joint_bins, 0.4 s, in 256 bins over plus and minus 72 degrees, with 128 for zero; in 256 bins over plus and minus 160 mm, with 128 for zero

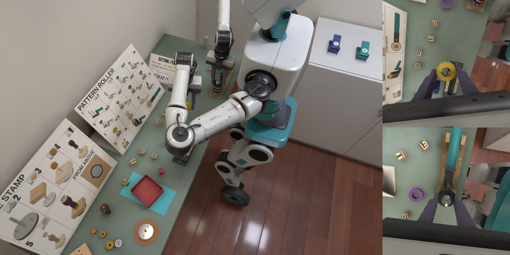R joints 108 15 -108 129 -84 69 19, 260 -32 904, 0 0 -100, -100 -2 0, 43. L joints 90 61 -79 133 -82 98 3, 325 225 972, 0 0 -100, -94 -35 0, 55. Torso joints 355. Base. Camera 25 859 1859, 22 -51 -83, -92 -40 0

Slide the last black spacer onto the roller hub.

128 128 128 128 128 128 128 115 128 128 128 128 128 128 128 90 128 128 128 128
